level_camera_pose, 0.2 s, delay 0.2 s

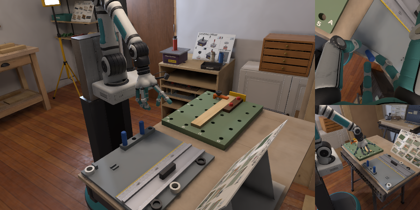R -52 497 968, 16 95 -26, -86 1 -52, 42, tips 0 -33 147, 113 -36 129, 16 22 147, -16 22 147, -113 -37 129. Base. Camera 1523, -2 46 89, 100 5 0
R487624492516595474414501448042t500500500i500500500m500500500r500500500l500500500 B500500500

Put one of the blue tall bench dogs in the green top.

R474630485511597477409500458037t500506500m499499499r501499499l501500500
